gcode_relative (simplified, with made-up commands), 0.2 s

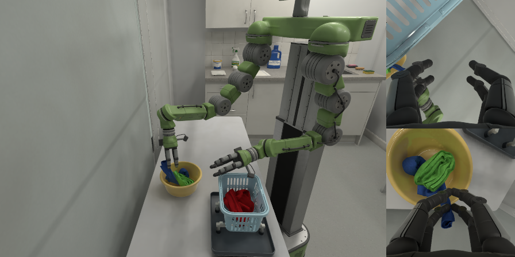R 635 -71 162, 6 29 -96, 18 94 30, 0, tips 19 -3 148, 18 7 148, -18 7 148, -18 -8 148. L 518 159 255, 99 -5 -14, 14 66 74, 70, tips 18 43 146, 18 -43 147, -18 -43 146, -18 43 147. Base. Camera 904 804 821, -36 -82 -45, -91 41 -2

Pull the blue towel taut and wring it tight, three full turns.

T1 G91 G1 X-9.9 Y-1.5 Z28.2
T1 M100 (thumb) 0.0 8.3 -9.8
T1 M100 (index) 0.0 -9.3 -15.2
T1 M100 (middle) 0.0 -8.9 -15.1
T1 M100 (ring) 0.0 9.6 -15.1
T2 G91 G1 X0.0 Y0.0 Z0.0 A0.0 B0.0 C0.0 S70.5
